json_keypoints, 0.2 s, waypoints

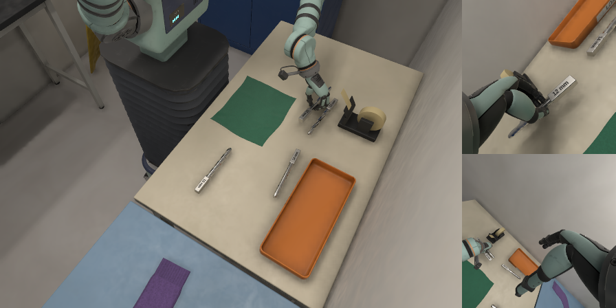R 402 -53 511, 0 0 -100, 100 0 0, 81, tips 13 -10 103, 18 89 104, 3 90 105. L 515 70 55, -1 0 -100, -99 11 1, 7, tips 12 -30 103, 18 -49 104, 3 -50 105. Base. Camera 659 -655 883, -28 44 -85, 85 53 -1
{"right": {"points": [401.9, -52.6, 630.7, 351.4, -52.6, 510.7, 452.0, -52.5, 510.6], "thumb": [12.6, -10.3, 103.3], "index": [17.8, 89.0, 104.3], "middle": [3.4, 89.6, 105.3]}, "left": {"points": [516.4, 70.5, 174.6, 501.9, 71.9, 54.7, 529.0, 68.8, 54.5], "thumb": [12.3, -30.0, 103.3], "index": [17.5, -49.3, 104.1], "middle": [3.0, -50.3, 104.6]}, "base": [0.0, 0.0, 0.000]}

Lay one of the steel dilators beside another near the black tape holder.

{"right": {"points": [401.9, -52.5, 630.7, 351.4, -52.5, 510.8, 452.0, -52.4, 510.6]}, "left": {"points": [519.3, 71.0, 147.9, 508.9, 71.7, 28.0, 528.8, 69.4, 27.9], "thumb": [12.9, -43.2, 98.2], "index": [17.1, -39.9, 100.4], "middle": [3.3, -45.7, 102.7]}}
